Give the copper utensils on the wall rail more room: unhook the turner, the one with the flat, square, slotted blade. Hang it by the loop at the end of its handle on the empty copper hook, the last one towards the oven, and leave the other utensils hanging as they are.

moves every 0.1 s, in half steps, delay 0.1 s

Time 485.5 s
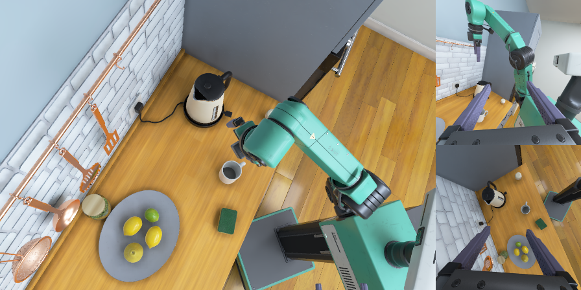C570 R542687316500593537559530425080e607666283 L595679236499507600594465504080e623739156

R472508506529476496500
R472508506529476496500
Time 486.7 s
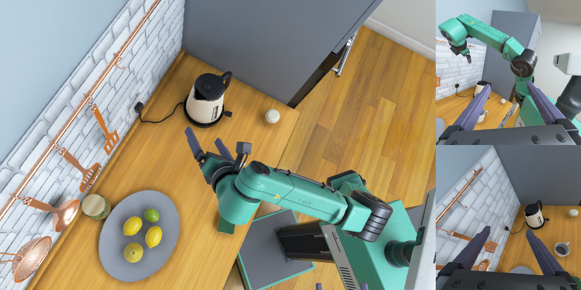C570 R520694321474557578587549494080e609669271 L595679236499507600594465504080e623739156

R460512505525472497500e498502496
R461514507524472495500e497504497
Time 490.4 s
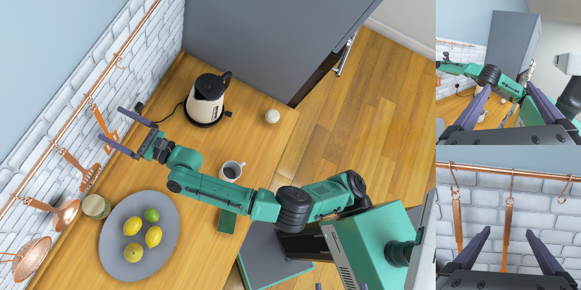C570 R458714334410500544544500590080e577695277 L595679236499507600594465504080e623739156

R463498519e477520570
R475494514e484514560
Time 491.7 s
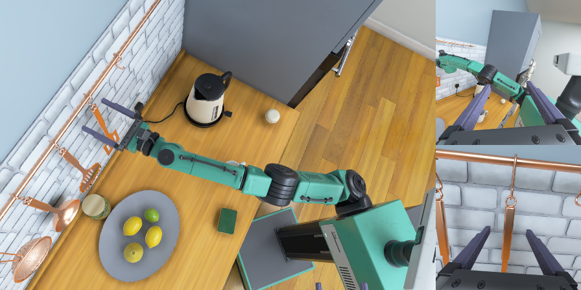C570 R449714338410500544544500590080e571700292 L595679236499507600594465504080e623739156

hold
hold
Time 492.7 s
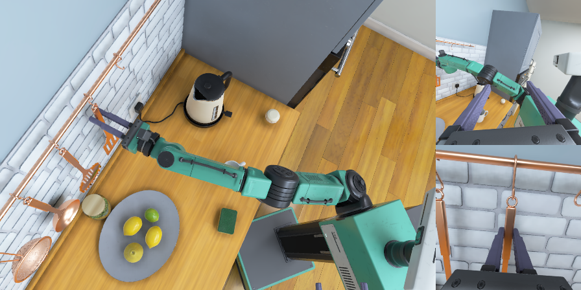C570 R449714338410500544544499590018e571700292 L595679236499507600594465504080e623739156

R509498500498500496500
R514498498495500489500
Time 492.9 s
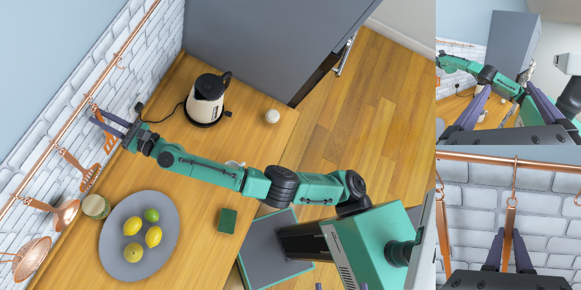C570 R449714338410500544544499590018e571700292 L595679236499507600594465504080e623739156

R520496495489500481500e521454541
R524496491486500474500e526450547
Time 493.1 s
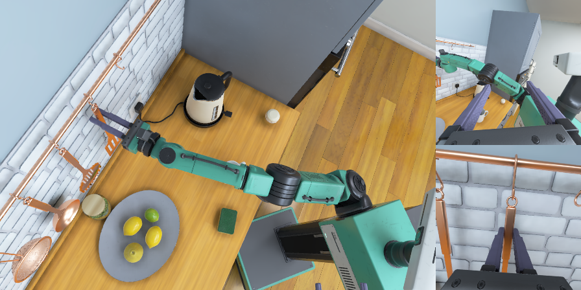C570 R450714338410504544544499590018e573697293 L595679236499507600594465504080e623739156

R526494486486498469500e526456543
R530492484485498467500e523464531
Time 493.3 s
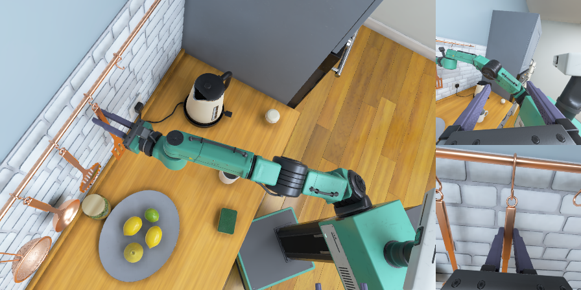C570 R452714337412515544545500589018e576691298 L595679236499507600594465504080e623739156

R530488484483498468500e518476520
R530486484483498468500e509490516
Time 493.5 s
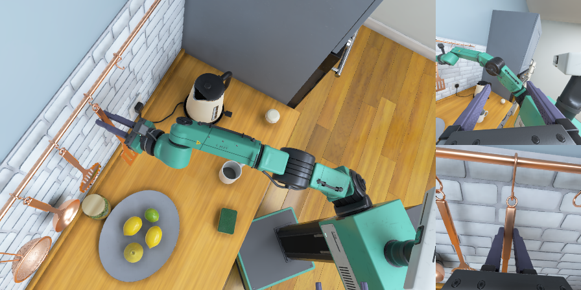C570 R454714336414528543545499590018e578687301 L595679237499507600594465504080e623739156

R528484485487498473500e503498512
R523482487492498482500e500502504
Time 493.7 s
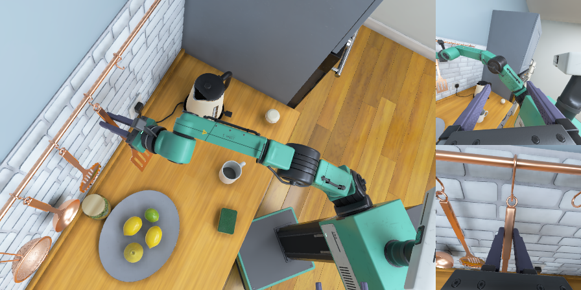C570 R457713334418541540544500590018e580685303 L595679236499507600594465504080e623739156

R518480492495500489500e499502498
R515478495e500498496
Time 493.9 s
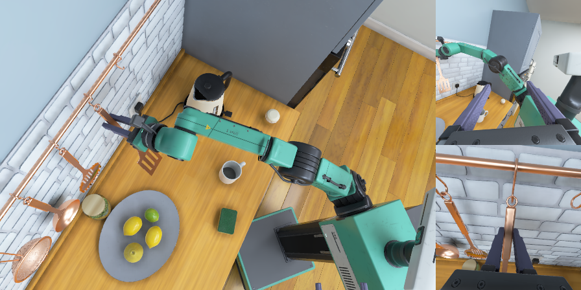C570 R459711333421548538543499590018e580685304 L595679236499507600594465504080e623739156

R519480498500500500500e509488491
R531482501e521474488
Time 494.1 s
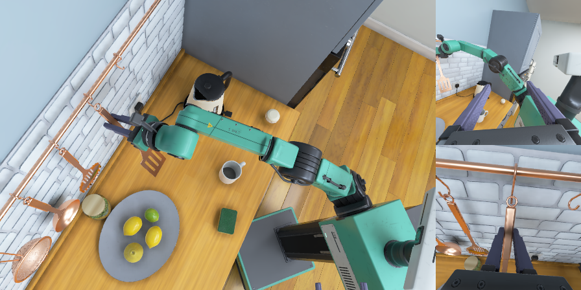C570 R460709332422551538543500590018e581684303 L595679236499507600594465504080e623738156

R544484515e533464491
R555486539e540460501 L506498499
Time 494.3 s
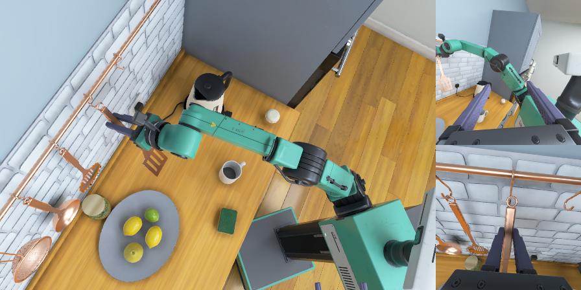C570 R463708332422550538543500590018e584681302 L595679236499507600594465504080e623739156

R562490562e541464517
R559494581e539474533
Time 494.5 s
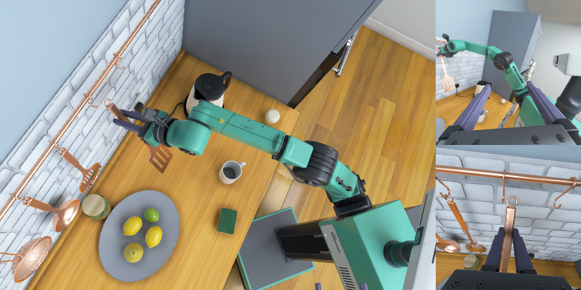C570 R468706336422550538543500590018e588676302 L595679236499507600594465504080e623738156

R547500588e528488547
R530504581e515500548
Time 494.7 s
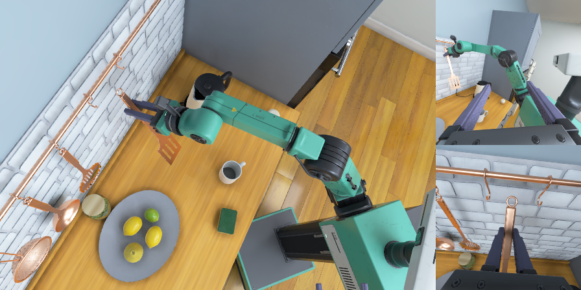C570 R474706344422550538543500590018e593672305 L595679236499507600594465504080e623739156

R516506563
R502506539
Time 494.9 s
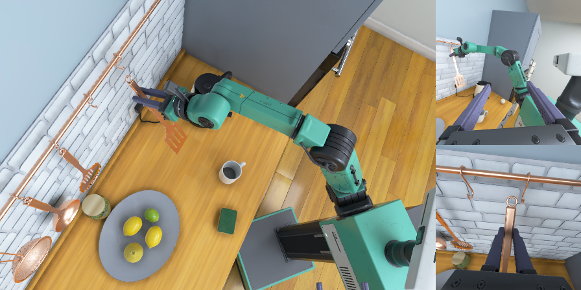C570 R478706353422550537543500590018e596672311 L596679237499507600594465504080e623739156

R498504519
hold
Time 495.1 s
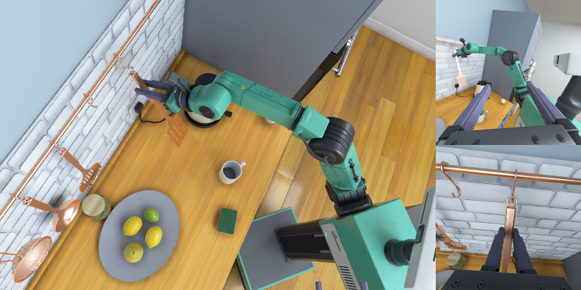C570 R478707358422550537543500590018e595673314 L595679237499507600594465504080e623739156

hold
hold
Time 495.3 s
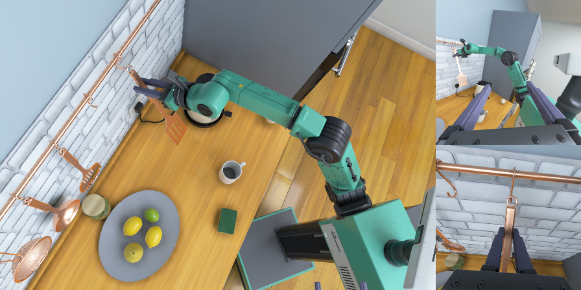C570 R477708359422550538543500590018e595674315 L595679237499507600594465504080e623739156

hold
hold
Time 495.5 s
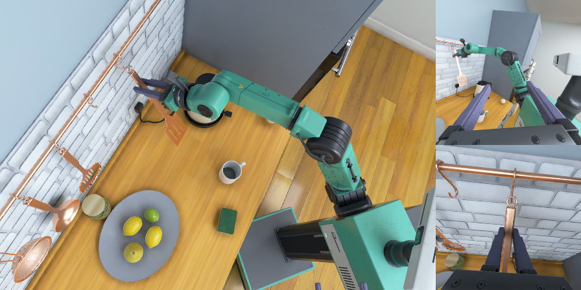C570 R477708359422550538543499590018e595674315 L595679236499507600594465504080e623739156

hold
R499496498
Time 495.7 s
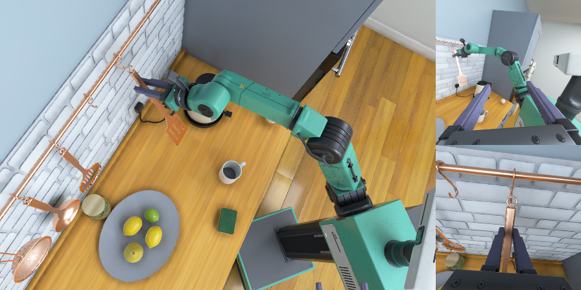C570 R477708359422550538543500590018e595674315 L595679236499507600594465504080e623739156

R498496496
hold
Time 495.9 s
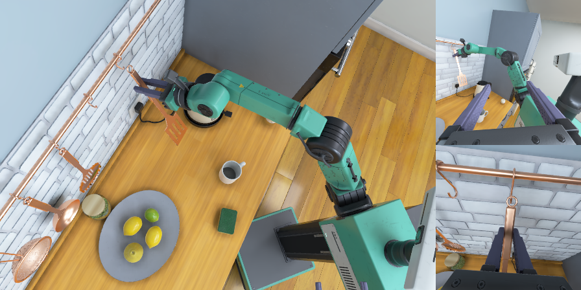C570 R477708359422550538543500590018e595674315 L595679237499507600594465504080e623739156

hold
hold
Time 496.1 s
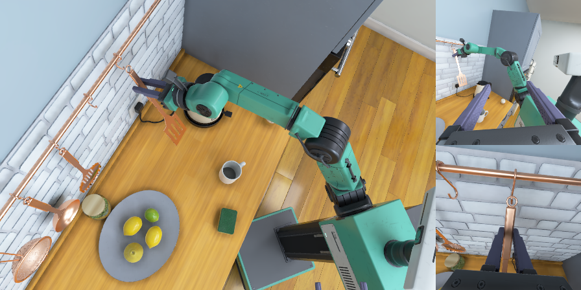C570 R476708359422550538543500590018e594674315 L595679236499507600594465504080e623739156

R499500503
R493502508
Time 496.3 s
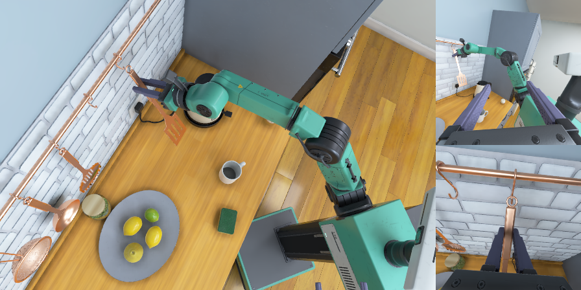C570 R476707359422550538543500590018e594674315 L595679236499507600594465504080e623739156

R486504508
R485504507
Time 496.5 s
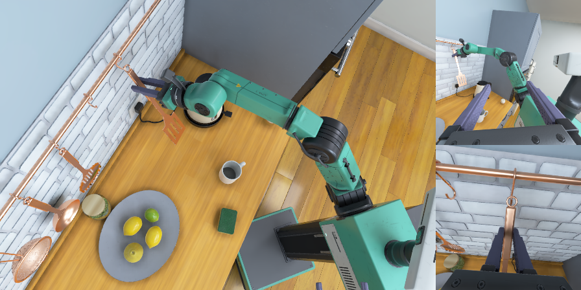C570 R475708360422550538543500590018e593676315 L595679236499507600594465504080e623739156

R491508504
R499512503e489508496
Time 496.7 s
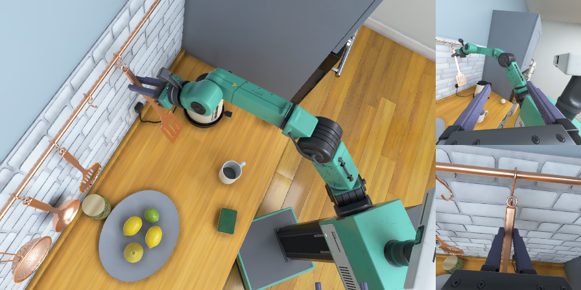C570 R473709361422550538543500590018e591678316 L595679237499507600594465504080e623739156

R497512503503500507500
R491512504508500516500
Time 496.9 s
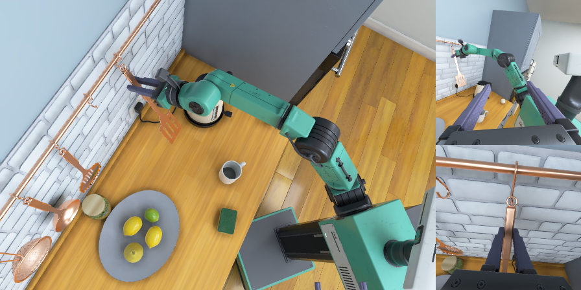C570 R472711361422550538543500590018e590678316 L595679237499507600594465504080e623739156

R484512508513500527500
R478508510515500533500
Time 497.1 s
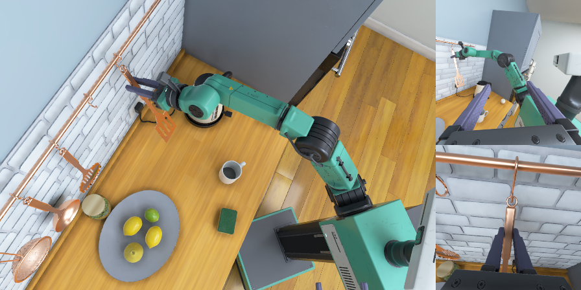C570 R470712362418542540543500590018e590679317 L595679236499507600594465504080e623738156

R477504513516500535500
R477500513519500536500e480534518
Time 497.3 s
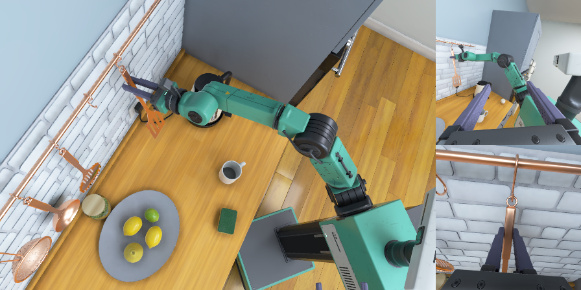C570 R467714363414529542544500590018e590680320 L595679236499507600594465504080e623739156

R483498510518500534500e472534502
R486496504513498529500e472530495
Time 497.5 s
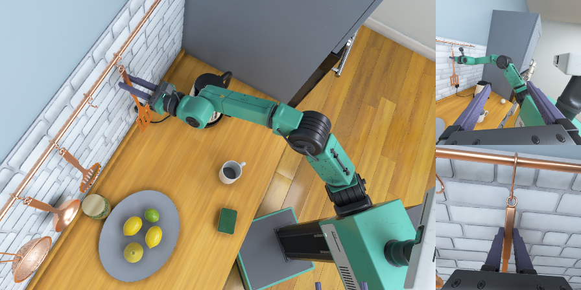C570 R465714365411515544544499590018e588684322 L595679237499507600594465504080e623739156

R494496501509498520500e477524493
R499496498505500511500
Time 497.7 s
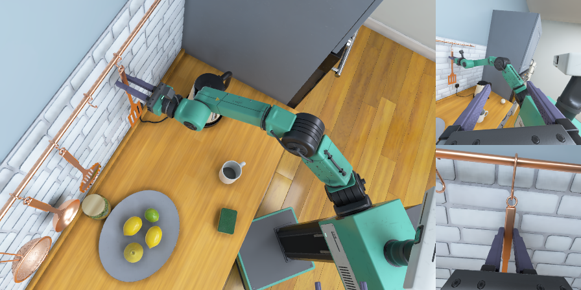C570 R463714366410504543543500590018e585687322 L595679237499507600594465504080e623738156

hold
R504498500
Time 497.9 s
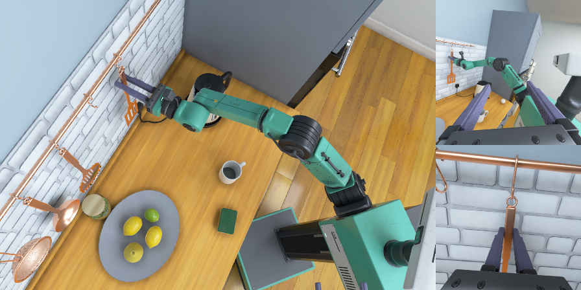C570 R462714366410501543543500590018e584688321 L595679236499507600594465504080e623739156

hold
hold
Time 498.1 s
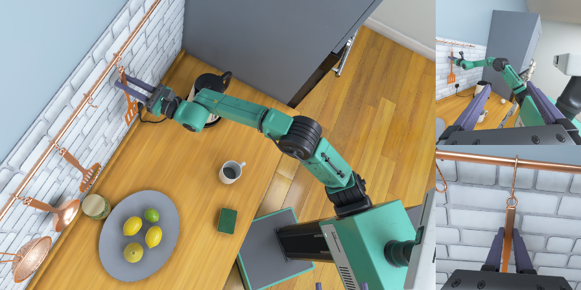C570 R463714366410501544544500590018e584688321 L595679236499507600594465504080e623739156

R504498498500500500518
hold
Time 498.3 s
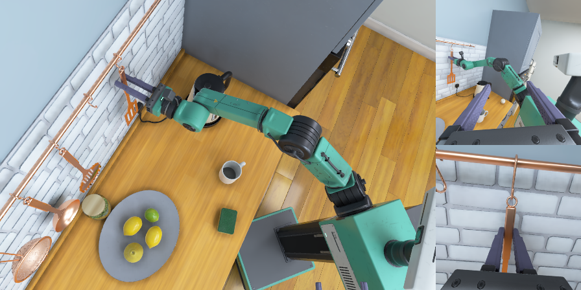C570 R462714366410501544544500590018e583688321 L595679237499507600594465504080e623739156

R504498498
hold
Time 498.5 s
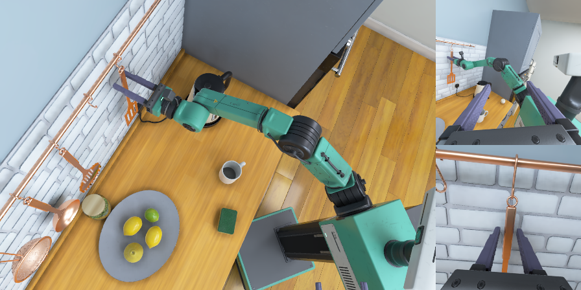C570 R462714366410501544544500590036e583689321 L595679236499507600594465504080e623739157

R505496497501500502540
R516496492501500502540e500488487
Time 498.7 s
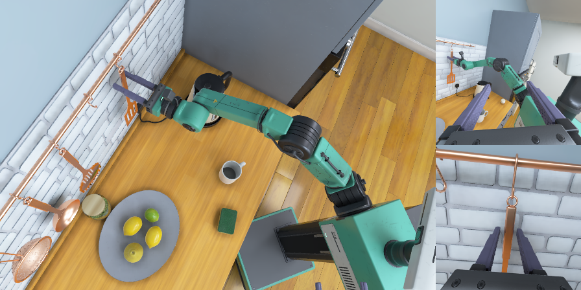C570 R462714366410501544544500590051e583689321 L595679236499507600594465504080e623739157

R530496484500500500514e507472472
R547496474e514458458
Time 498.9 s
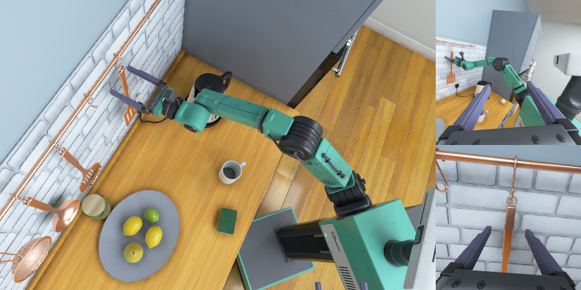C570 R464714365410500544544500590076e584687320 L595679237499507600594465504080e623739156

R563496469e520452442
R577496462e523450426
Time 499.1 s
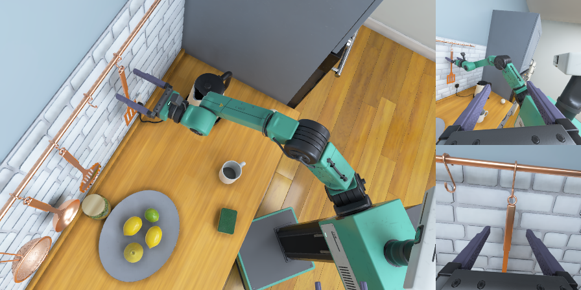C570 R469714363410501543543500590080e586683316 L595679237499507600594465504080e623739156

R583496460e528454423
R575496466500500500500e528466432
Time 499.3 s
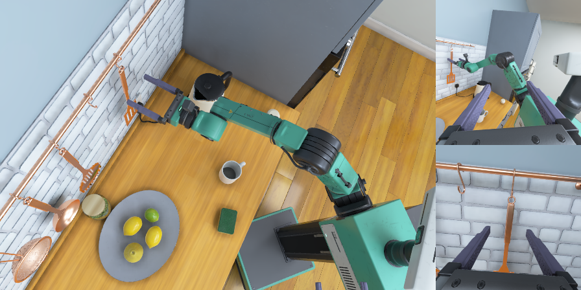C570 R477714358410500543543500590080e588677309 L595679236499507600594465503080e623739156

R560498472e520478442
R542498481e512488455
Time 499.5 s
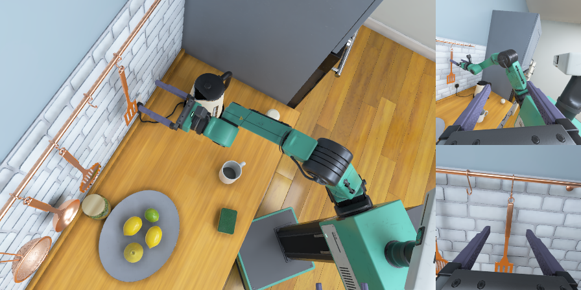C570 R485714355410500543543500590080e592673302 L595679236499507600594465503080e623739157

R527500487e507494468
hold
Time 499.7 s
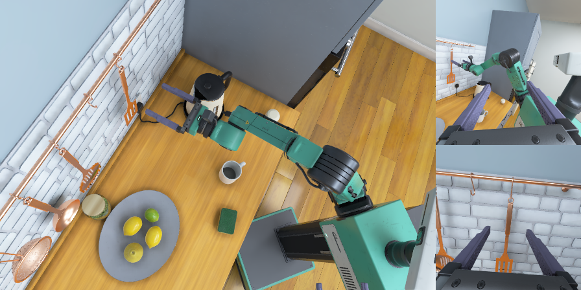C570 R489714353410500543543500590080e594671297 L595679236499507600594465504080e623738157

R505498497
hold
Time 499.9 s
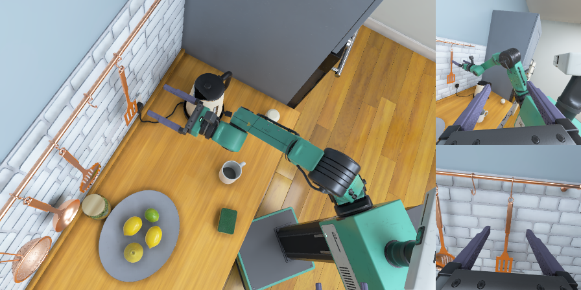C570 R489714353410500543543500590080e594671295 L595679236499507600594465504080e623739157

R504498500
hold
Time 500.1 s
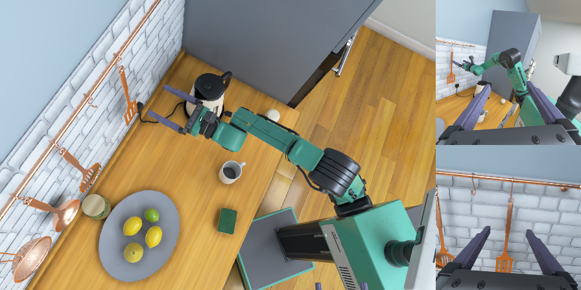C570 R489714353410500543543500590080e594671295 L595679236499507600594465504080e623739157

hold
hold
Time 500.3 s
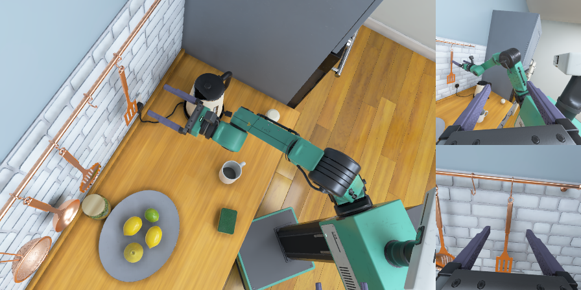C570 R490714353410500543543500590080e594671295 L595679236499507600594465504080e623739156

hold
hold
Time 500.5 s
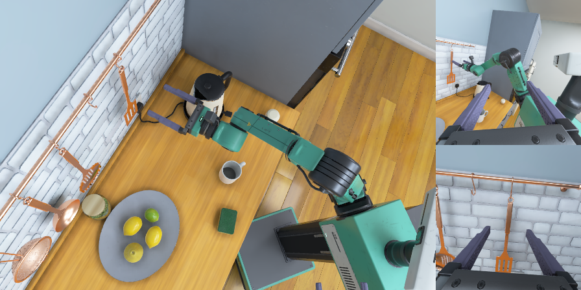C570 R490714353410500543543500590080e594671295 L595679236499507600594465504080e623739156

hold
hold
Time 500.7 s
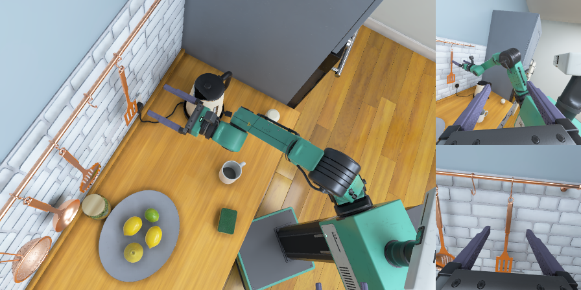C570 R490714353410500543543500590080e594671295 L595679236499507600594465504080e623739156

done
